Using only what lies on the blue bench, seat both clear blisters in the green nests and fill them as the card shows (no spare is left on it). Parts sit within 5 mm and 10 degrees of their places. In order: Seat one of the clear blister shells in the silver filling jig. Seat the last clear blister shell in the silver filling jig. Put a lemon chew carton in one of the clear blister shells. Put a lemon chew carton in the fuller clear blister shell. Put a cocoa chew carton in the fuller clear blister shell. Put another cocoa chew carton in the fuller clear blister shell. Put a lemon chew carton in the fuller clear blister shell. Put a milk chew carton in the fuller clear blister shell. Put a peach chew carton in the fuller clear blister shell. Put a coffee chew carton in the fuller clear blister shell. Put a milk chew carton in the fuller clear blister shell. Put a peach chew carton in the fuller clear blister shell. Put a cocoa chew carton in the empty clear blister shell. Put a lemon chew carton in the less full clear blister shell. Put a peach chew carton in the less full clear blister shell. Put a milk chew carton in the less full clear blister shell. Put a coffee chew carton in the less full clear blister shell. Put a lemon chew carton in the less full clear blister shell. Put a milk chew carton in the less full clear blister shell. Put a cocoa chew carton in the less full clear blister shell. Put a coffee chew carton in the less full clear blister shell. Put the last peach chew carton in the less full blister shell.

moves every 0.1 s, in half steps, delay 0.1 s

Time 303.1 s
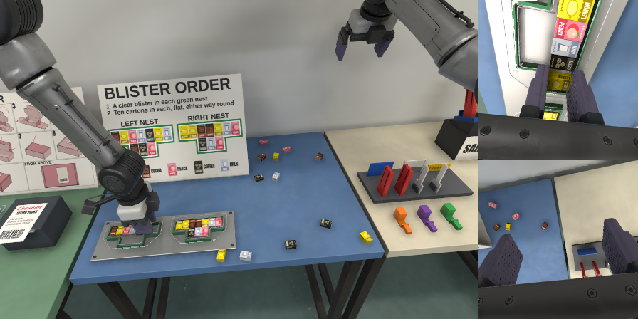C539 R579564436498593537600500506094e610548348 L438636356500600500494500600025e413512361

L497504497500500500510
hold
hold
hold
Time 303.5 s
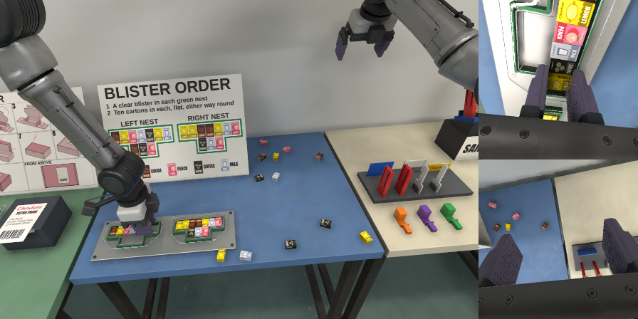C539 R578564436498593537600500506094e610548348 L437637356500600500494500600025e413512362

hold
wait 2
L507492498500502500500
L518484494500504500491
L537480487500508500500
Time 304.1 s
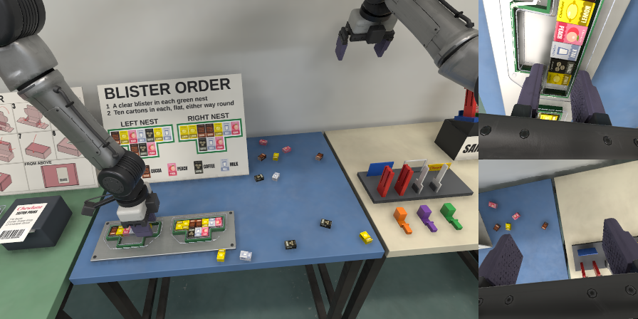C539 R578564436498593537600500506094e610548348 L438636356500600500494500600035e413512362

L557482482500510500500
L579490475498510499500
L594498469500508500500
L601500467500508500500
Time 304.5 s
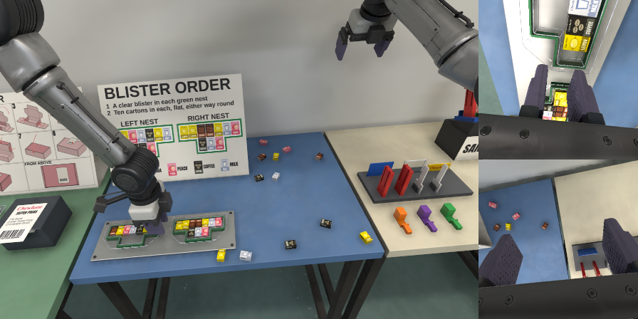C539 R578564436498593537600500506094e610548348 L449632352500600500501500600026e414513361

L602500469500510500500
L600500469500510500500
L601502467500510500500e544546488
L602500466500510500500e550548487
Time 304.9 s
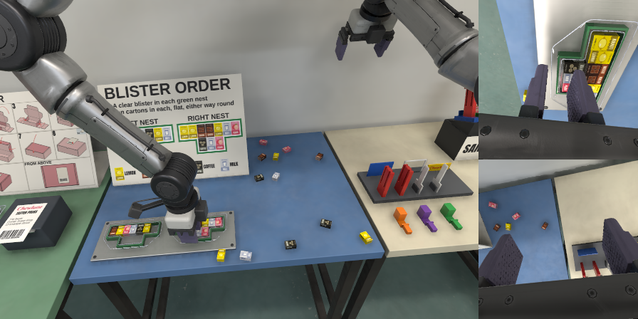C539 R578564436498593537600500506094e610548348 L470632345500600500507500600026e421522357

L598502470500510500500e553546484
L587506471500508500500e554542483
L573512475500508500500e552538489
L553516484500508500500
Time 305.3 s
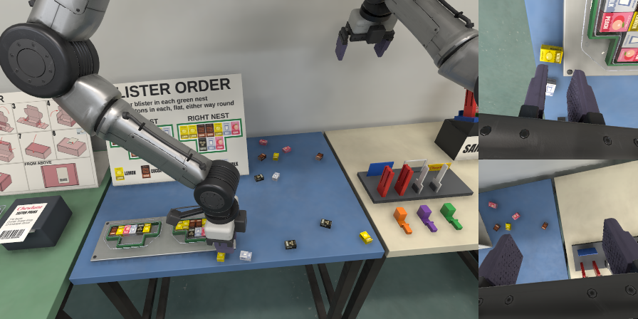C539 R579564436498593537600500506094e610548348 L491633339500600500514500599026e432531354

L535516490500506500500
L515510494
hold
L500500500
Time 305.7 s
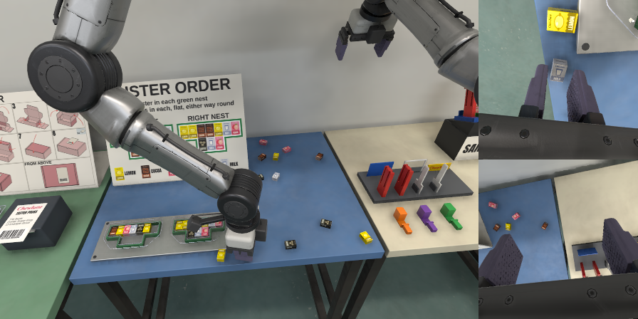C539 R579564436498593537600500506094e610548348 L499636336500600500518500598026e439536352

hold
hold
hold
L500512500500504500500
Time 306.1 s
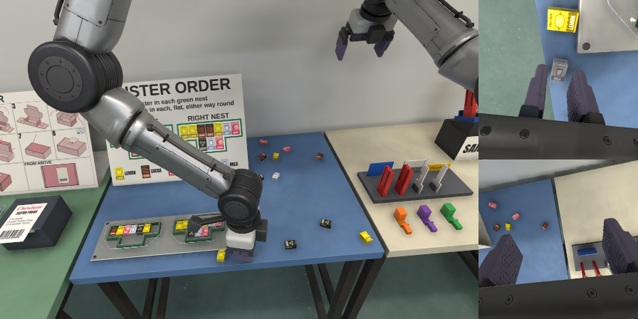C539 R579564436498593537600500506094e610548348 L499636336500600500518500598026e439536352

L502522501
L503524503
L502518501
hold
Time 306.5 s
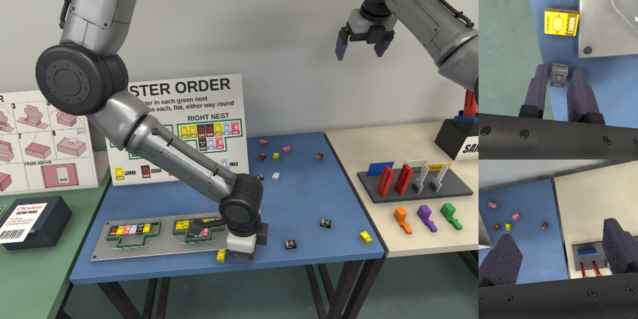C539 R579564436498593537600500506094e610548348 L500639336500600500520500598026e442538353

L500502500
hold
L498500499500502500485
hold
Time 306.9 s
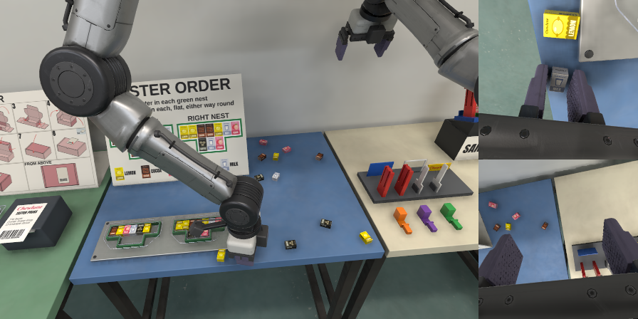C539 R578564436498593537600500506094e610548348 L500641336500600500520500598026e442538353

L500500500500500500500
hold
hold
hold
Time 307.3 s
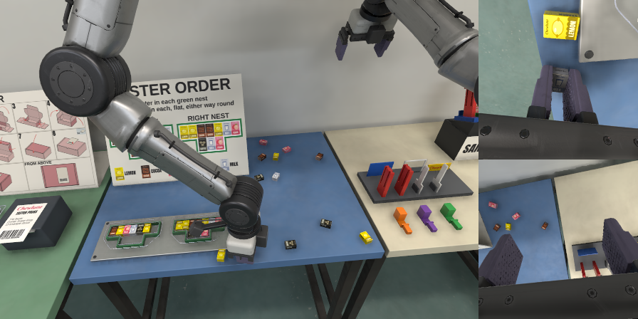C539 R578564436498593537600500506094e610548348 L499641336500600500521500598016e442538353

hold
L500500500500500500495
L500492500500502500504
L500476500500506500500
L493466502500512500500
L481464507500522500500
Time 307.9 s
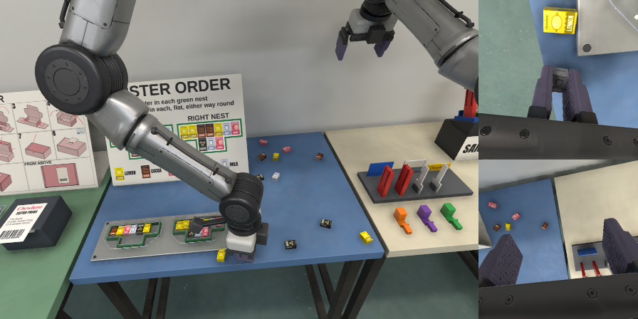C539 R579564436498593537600500506094e610548348 L500637336500600500524500597015e441537353

L466470513500530500500
L452478517500534500500
L442486519500534500500
L438494521500536500500
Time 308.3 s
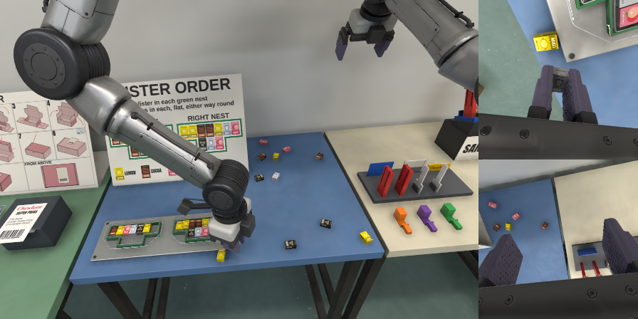C539 R579564436498593537600500506094e610548348 L492631339500600500544500590015e433533357

L435500521500536500500
L435500524500536500500
L434500523500536500500e469474537
L434500523500536500500
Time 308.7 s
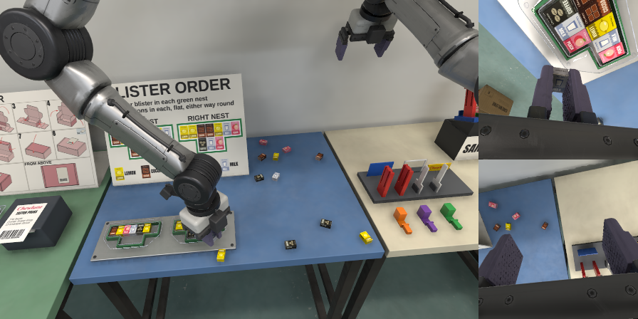C539 R578564436498593537600500506094e610548348 L478631344500600500566500575015e425527363

L434500523500536500500
L435500521500536500500
L434500523500536500500
L434500523499536502500
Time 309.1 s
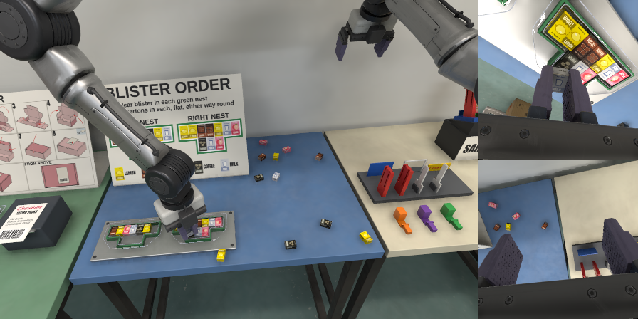C539 R578564436498593537600500506094e610548348 L464631348500600500584500555015e419521370

L435500524499536502500
L435500524500536500500
L438502521500536500500
L446504517500536500500
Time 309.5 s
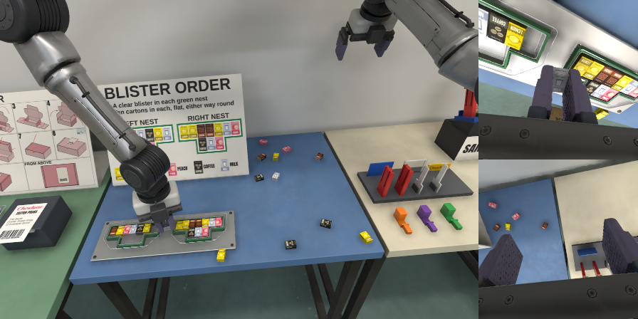C539 R579564436498593537600500506094e610548348 L450631353500600499595500530015e414515374

L459508515500534500500
L471512510500528500500
L485512506500518500500
L495506503
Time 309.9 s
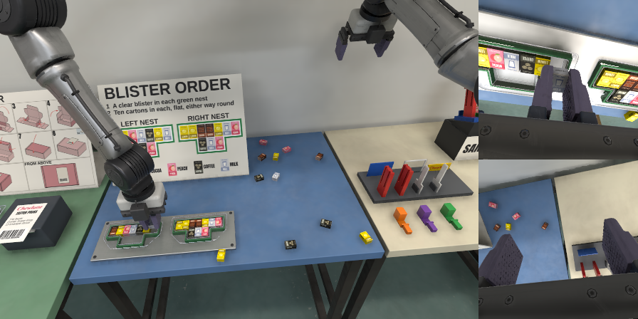C539 R578564436498593537600500506094e610548348 L442633356500600499600500508015e413513377

L499502502
hold
hold
L500506500
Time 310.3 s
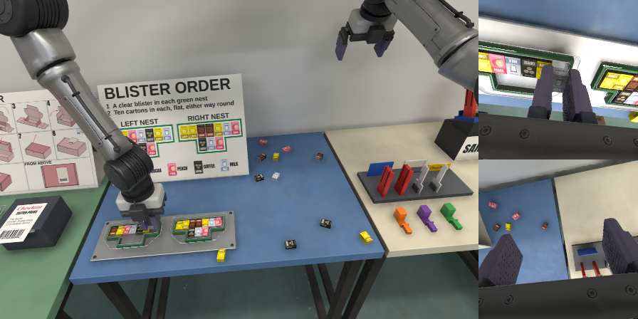C539 R578564436498593537600500506094e610548348 L441634356500600499600500506015e413514377

L500512500
L501512498
L500510500
L498508499
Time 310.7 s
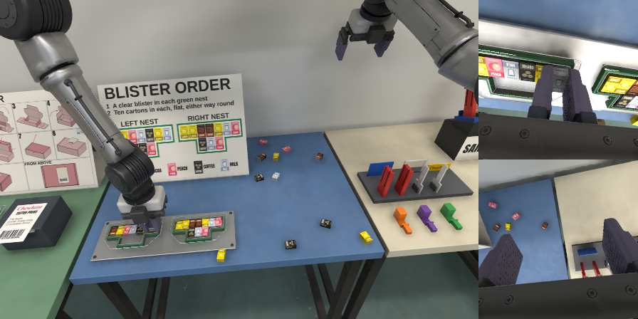C539 R579564436498593537600500506094e610548348 L442636356500600500600500506015e414515377

L497504500500500500510
L498502499
hold
hold
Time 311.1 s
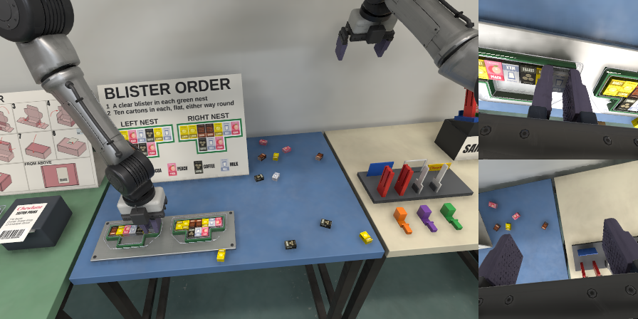C539 R578564436498593537600500506094e610548348 L441637356500600500600500506015e415516377

hold
hold
L500498500
L507490501500496500500
L517482504500492500510
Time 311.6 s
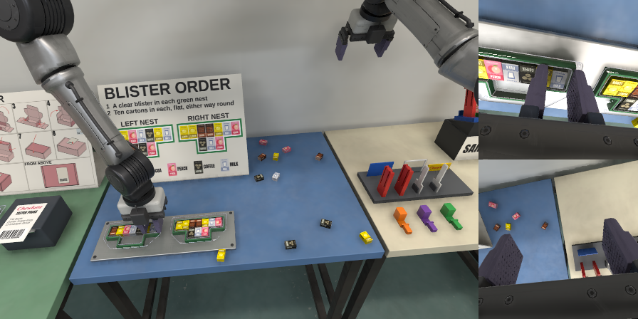C539 R579564436498593537600500506094e610548348 L441637356500600500600500506025e415516377

L541480511500488500500e500498516
L562484516500484500500
L587492524500482500500
L602498525500482500500
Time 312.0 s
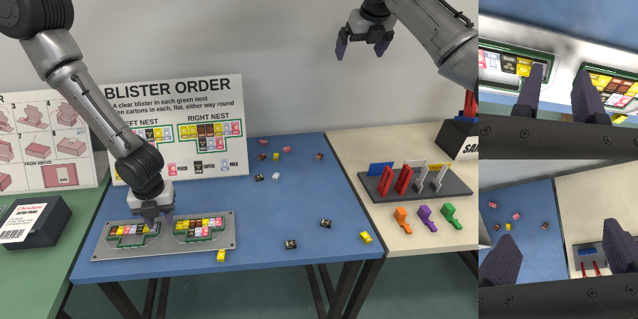C539 R578564436498593538600500506094e610548348 L449633358500600500599500515035e415515379

L609500529500484500500
L609500532500484500500
L607500535500484500500
L607500535500482500500e552544525
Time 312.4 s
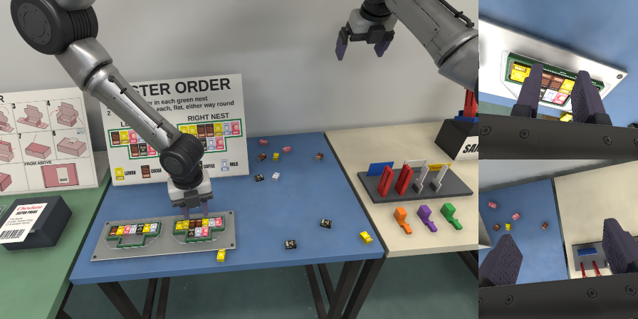C539 R579564436498593537600500506094e610548348 L471632364500600499596500527035e422523383

L604500538500482500500e556544526
L604500541500484500500e557544525
L603500542500484500500e560542522
L602500544500484500500e564540523
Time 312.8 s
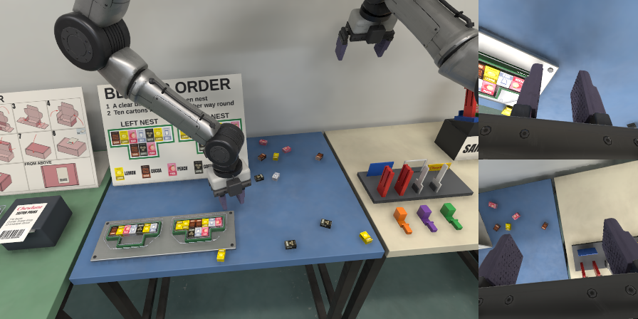C539 R578564436498593537600500506094e610548348 L491632371500600499593500538035e433533389

L601500548501482498500e567536523
L600500553501482498500
L595500554500484500500
L596500557500484500500
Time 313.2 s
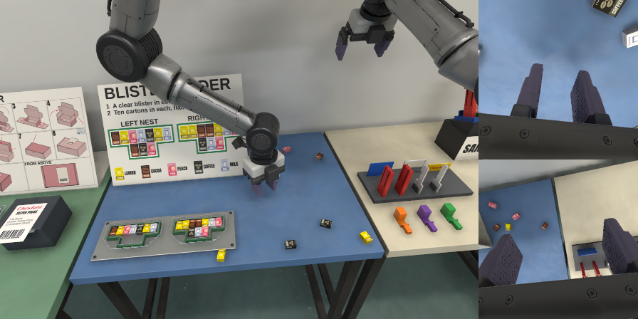C539 R579564436498593537600500506094e610548348 L515632382500600500586500551035e447541394

L595500561500484500500
L591500563500482500500
L588500569500482500500
L583500572500484500500
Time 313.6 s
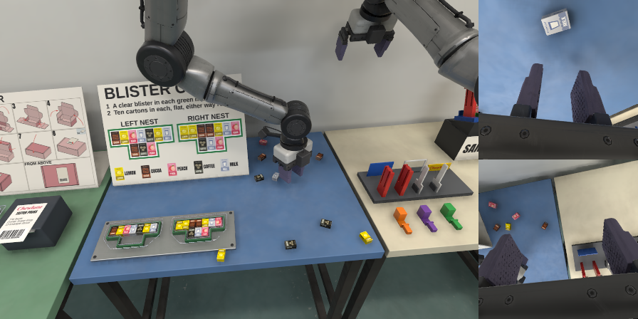C539 R578564436498593537600500506094e610548348 L535633395500600499579500561035e464546399

L579498580500484500500
L574500580500484500500
L563506574501482498500
L551512564501484498500
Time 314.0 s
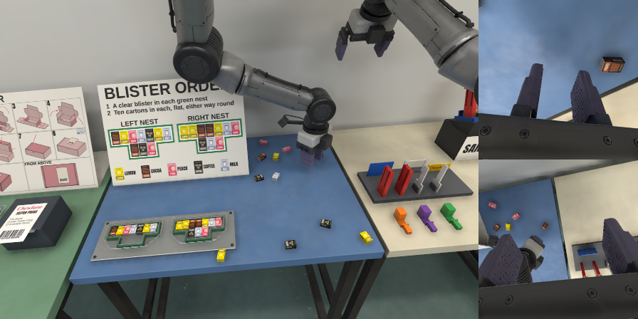C539 R578564436498593537600500506094e610548348 L552633412500600499571501570035e480547405

L532514548502486501500
L521514534500490500500
L508510515500494500500
L502504504
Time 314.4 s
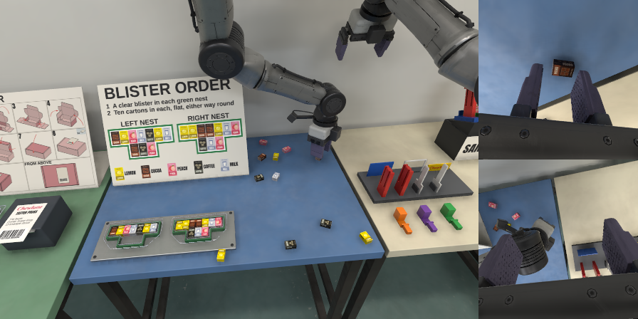C539 R579564436498593537600500506094e610548348 L560636423500600499564500577035e491547408

hold
hold
L500510500500498500500
L498522499500496500500
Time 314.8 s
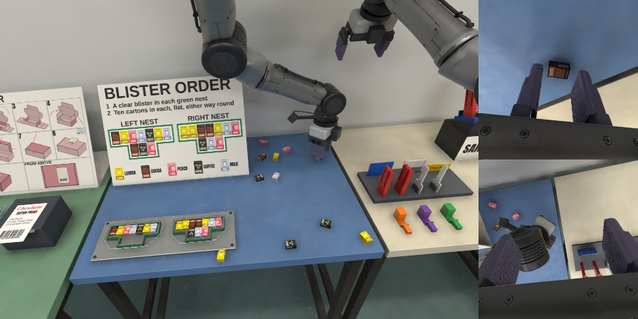C539 R579564436498593537600500506094e610548348 L560636423500600499563500578035e492547408

L498524499
L500518500
hold
hold
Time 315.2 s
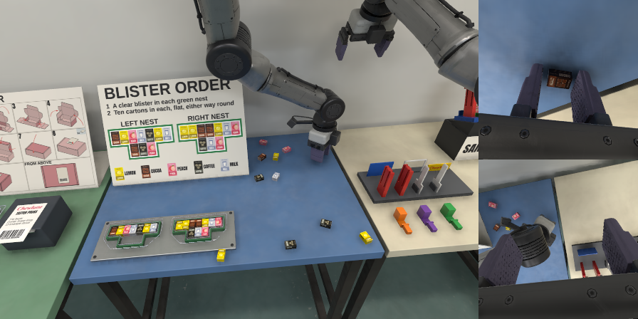C539 R579564436498593537600500506094e610548348 L560640423500600499561500579035e495547406

hold
L499500502500500500485
hold
L500500500
hold
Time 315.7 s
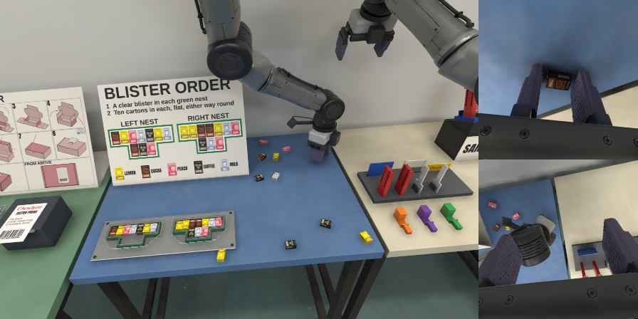C539 R578564436498593537600500506094e610548348 L560641423500600499561500579035e495547406

hold
hold
L500492500
L500478500500498500495
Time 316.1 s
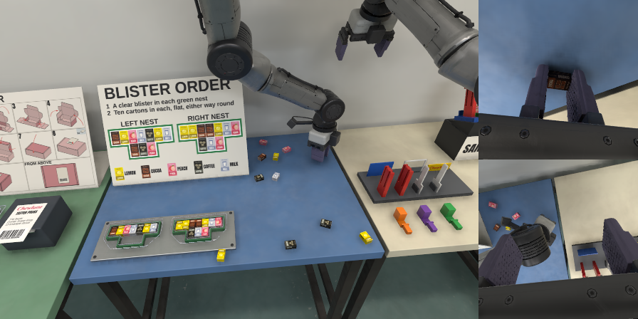C539 R579564436498593537600500506094e610548348 L560640423500600499561500579025e495547406

L490466497500496500500
L473464485500492500500
L451470472500490500500e429500495
L430478459500488500500
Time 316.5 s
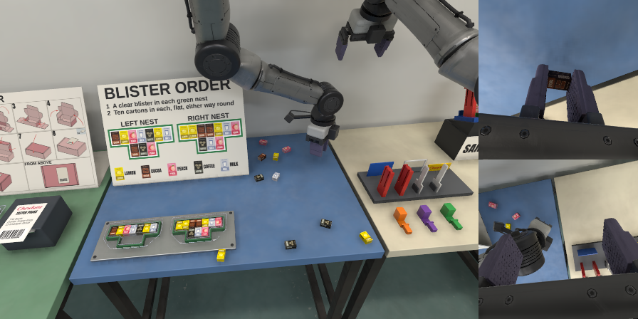C539 R579564436498593537600500506094e610548348 L557634421500600500558500581025e488547407

L414488453500486500500
L408496448500486500500
L405500446500486500500
L405502446500486500500
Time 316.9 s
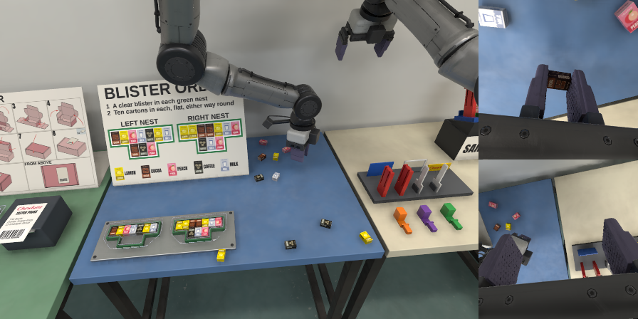C539 R578564436498593537600500506094e610548348 L539631411501600500550500587025e469547401

L403502447500486500500
L403500447500486500500
L403500447500488500500
L406502447500488500500
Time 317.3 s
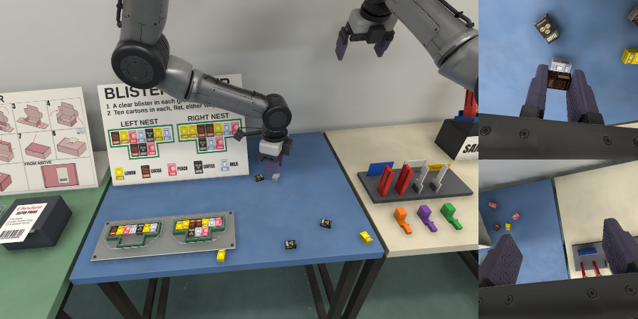C539 R578564436498593537600500506094e610548348 L518631400501600500541499591025e451543391

L406502447500486500500
L406500447500486500500e432460463
L405500448500486500500
L403500450500486500500
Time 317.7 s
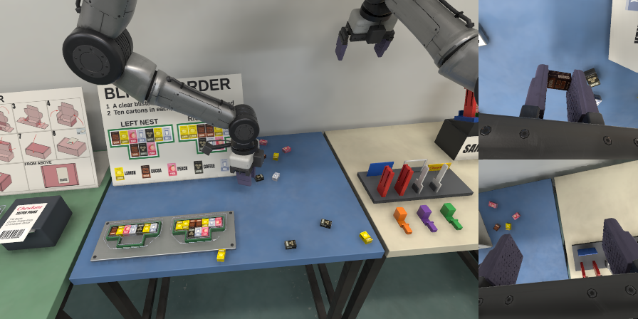C539 R579564436498593537600500506094e610548348 L501631390501600500533499594025e436536382

L405500446499488502500
L406500447500488500500
L405500448500486500500
L403500447500486500500
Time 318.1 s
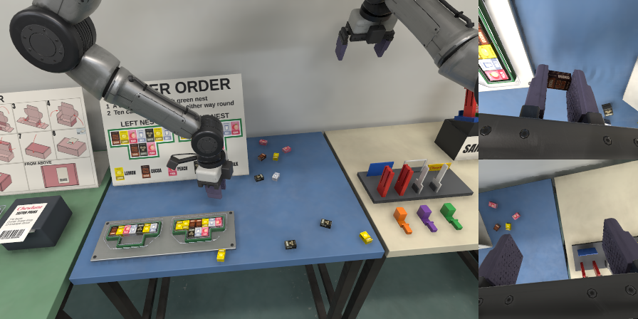C539 R579564436498593537600500506094e610548348 L478631377501600500522500598025e424526374

L405500448500486500500
L405500448500488500500
L406500447500488500500
L405500446500486500500
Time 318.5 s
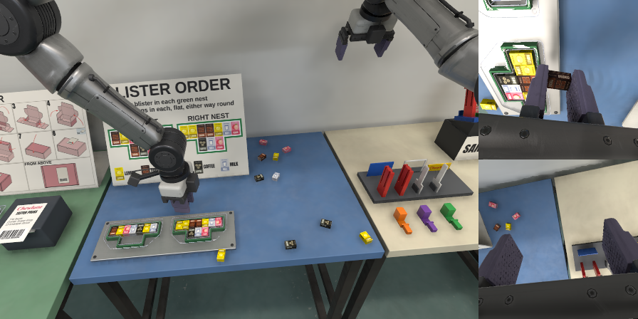C539 R579564436498593537600500506094e610548348 L458631366500600500513500599025e415516366

L403500447500486500500
L405500448500488500500
L411502451499486502500
L422504456499486502500
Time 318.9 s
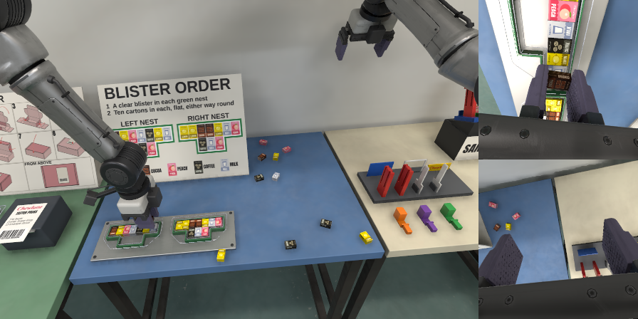C539 R578564436498593537600500506094e610548348 L438631355501600500503500600025e411509359

L442508467500488500500
L458512478500490500500
L476512488500494500500
hold
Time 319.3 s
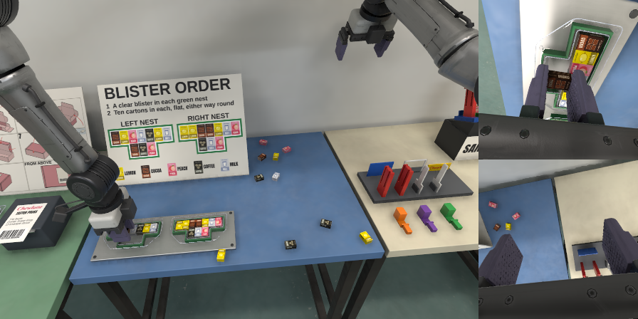C539 R578564436498593537600500506094e610548348 L426633348500600500494500600025e411506354

L498502499
hold
hold
L500506500
L500512500
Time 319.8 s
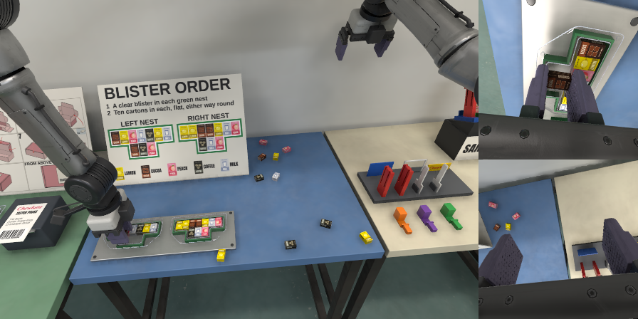C539 R578564436498593537600500506094e610548348 L425634348500600500494500600025e411507353

L503512500
L502510501
L499508502
L497504503500500500510
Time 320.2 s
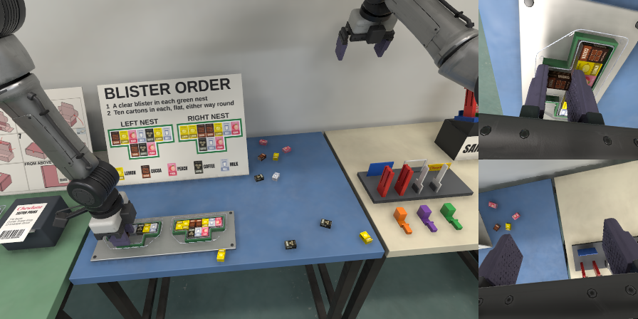C539 R578564436498593537600500506094e610548348 L425636348500600500494500600025e413509353

hold
L499500502
hold
hold
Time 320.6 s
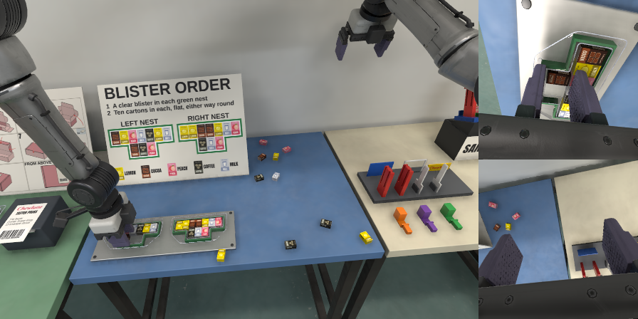C539 R578564436498593537600500506094e610548348 L425637348500600500494500600034e413510353

hold
hold
L507492501500508500500
L517484499500518500500
L535480498500528500500
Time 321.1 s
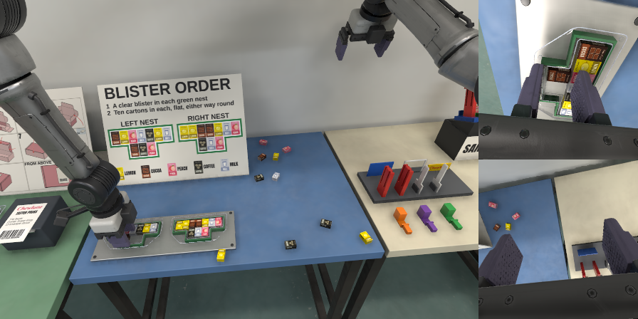C539 R579564436498593537600500506094e610548348 L426635348500600500498500600035e413509353

L555482497500534500500e495498519
L575490495500536500500e503512521
L588496495500536500500
L597500493500538500500
